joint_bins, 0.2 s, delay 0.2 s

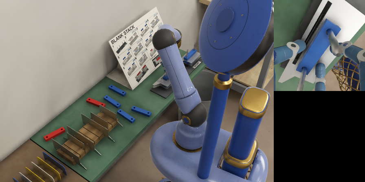R joints 16 34 -50 109 33 51 107, 319 -361 71, 2 -4 -100, -99 15 -2, 42, tips 0 -33 146, 22 15 145, -22 15 145. Torso joints 516. Base. Camera -226 1026 1379, 34 -63 -70, -88 -47 -1

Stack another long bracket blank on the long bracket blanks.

122 119 120 121 118 141 136 74 128 130 128 124 125 128 132 126 128 128 128 128 128
